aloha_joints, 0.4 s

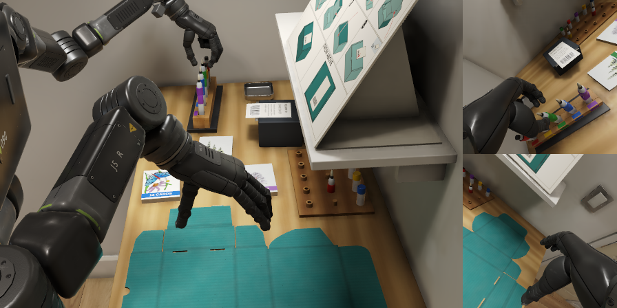R joints 89 60 -78 133 61 -87 72, 407 -199 262, 0 0 -100, 100 0 0, 96, tips 15 -12 123, 21 106 124, 4 106 125, -13 107 122, -28 104 102. L joints 14 56 25 76 67 -85 -36, 414 608 154, -2 0 -100, -98 21 2, 28, tips 15 -25 124, 24 -69 126, 6 -68 125, -10 -40 66, -22 -40 59. Torso joints 314. Base. Camera 384 -882 807, 5 84 -54, 99 -9 -5
[0.243, 0.980, 0.436, 1.333, 1.166, -1.476, -0.630, 0.29, 0.015, -0.025, 0.124, 0.024, -0.069, 0.126, 0.006, -0.068, 0.125, -0.010, -0.040, 0.066, -0.022, -0.040, 0.059, 1.562, 1.048, -1.362, 2.326, 1.061, -1.513, 1.259, 1.00, 0.015, -0.012, 0.123, 0.021, 0.106, 0.124, 0.004, 0.106, 0.125, -0.013, 0.107, 0.122, -0.028, 0.104, 0.102, 0.314, 0.000, 0.000, 0.000]

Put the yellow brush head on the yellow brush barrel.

[0.401, 1.033, 0.282, 1.540, 1.155, -1.636, -0.309, 0.31, 0.015, -0.025, 0.124, 0.024, -0.070, 0.126, 0.006, -0.069, 0.125, -0.010, -0.040, 0.066, -0.021, -0.040, 0.059, 1.562, 1.047, -1.362, 2.326, 1.061, -1.513, 1.260, 1.00, 0.015, -0.012, 0.123, 0.021, 0.106, 0.124, 0.004, 0.106, 0.125, -0.013, 0.107, 0.122, -0.028, 0.104, 0.102, 0.314, 0.000, 0.000, 0.000]
